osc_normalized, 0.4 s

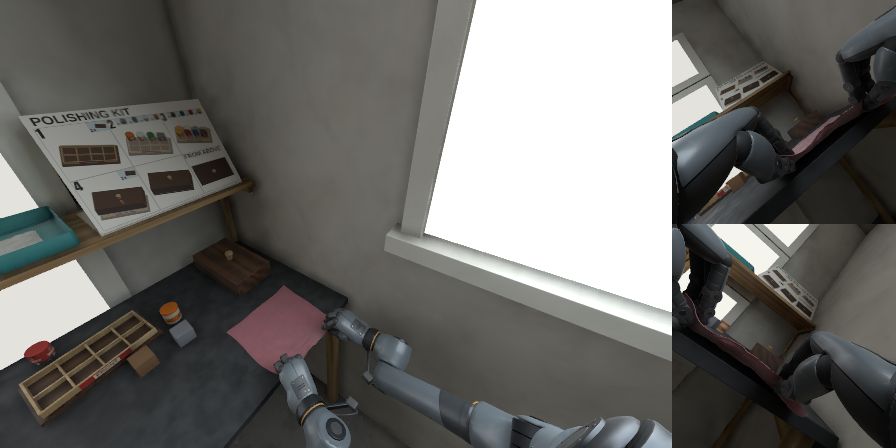R 596 -224 28, 68 40 -62, 54 31 79, 0, tips 16 39 124, 24 50 125, 6 48 125, -13 48 121. L 527 -85 34, 73 14 -67, -66 -12 -75, 0, tips 17 -35 124, 24 -51 125, 6 -48 125, -13 -47 121. Base. Head -25 32. Camera 131 -38 720, 77 -36 -53, -42 -91 0

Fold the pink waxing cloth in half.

[0.041, -0.036, -0.053, 0.032, -0.054, -0.002, 0.99, 0.000, 0.000, 0.000, 0.000, 0.000, 0.000, 0.000, 0.000, 0.000, 0.000, 0.000, 0.000, 0.000, 0.000, 0.000, 0.000, 0.000, 0.000, 1.00, 0.000, 0.000, 0.000, 0.000, 0.000, 0.000, 0.000, 0.000, 0.000, 0.000, 0.000, 0.000, 0.000, 0.000, 0.000, 0.000, 0.000]
